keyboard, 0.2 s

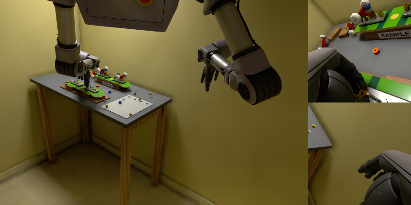R 286 343 978, 0 100 0, 9 0 100, 96, tips 15 -12 123, 26 105 124, 5 106 125, -16 106 122, -40 102 103. L -387 502 1256, 1 100 -1, 26 -1 -97, 15, tips 15 -32 124, 22 -62 126, 5 -61 125, -11 -40 60, -27 -38 55. Base. Camera 1348, 4 43 90, 100 -8 0

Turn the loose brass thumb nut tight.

L> d1 r1 q4 middle 0 -1 0 ring 0 0 2 little 0 0 2
